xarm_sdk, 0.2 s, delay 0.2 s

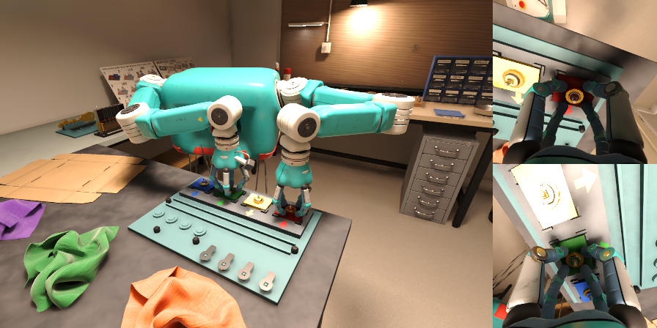R 395 127 846, -1 -1 -100, 14 -99 1, 30, tips 0 -22 123, 21 0 123, 0 21 123, -21 0 123. L 446 299 845, 1 -1 -100, -72 70 -1, 36, tips 0 25 123, 25 0 123, 0 -24 123, -25 0 123. Base. Camera 955 319 1221, -86 -22 -46, -23 97 -3
right.set_servo_cartesian([394.7, 127.1, 846.0, 179.7, 0.4, 8.3])
right.set_gripper_position(201)
right.move_thumb(0.0, -22.3, 123.1)
right.move_index(21.2, 0.0, 122.8)
right.move_middle(0.0, 20.9, 122.8)
right.move_ring(-21.2, 0.0, 122.6)
left.set_servo_cartesian([446.4, 299.0, 844.9, -179.2, 0.1, -134.1])
left.set_gripper_position(243)
left.move_thumb(0.0, 25.0, 123.2)
left.move_index(24.5, 0.0, 123.3)
left.move_middle(0.0, -24.4, 123.1)
left.move_ring(-24.6, 0.0, 123.1)
base.move(0.0, 0.0, 0.0)

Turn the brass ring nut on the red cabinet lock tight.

right.set_servo_cartesian([394.7, 126.6, 845.4, 179.7, 0.5, 27.9])
right.set_gripper_position(229)
right.move_thumb(0.0, -23.3, 123.1)
right.move_index(23.2, 0.0, 122.8)
right.move_middle(0.0, 23.9, 122.8)
right.move_ring(-23.2, 0.0, 122.6)
left.set_servo_cartesian([446.2, 299.3, 845.4, -179.2, 0.1, -134.1])
left.set_gripper_position(223)
left.move_thumb(0.0, 23.9, 123.6)
left.move_index(24.1, 0.0, 123.8)
left.move_middle(0.0, -23.4, 123.1)
left.move_ring(-23.6, 0.0, 123.1)
base.move(-0.1, 0.0, 0.0)
